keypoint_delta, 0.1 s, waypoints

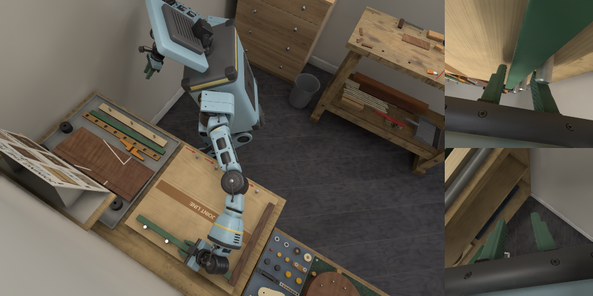R -317 1132 1048, -50 85 -18, -33 0 94, 36. L -59 1215 162, -63 67 38, -51 1 -86, 37. Base. Camera 1267, 8 88 47, 100 -9 0

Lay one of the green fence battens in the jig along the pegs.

R500499500500500500500500500 L500500501497499495502500503 B500500500
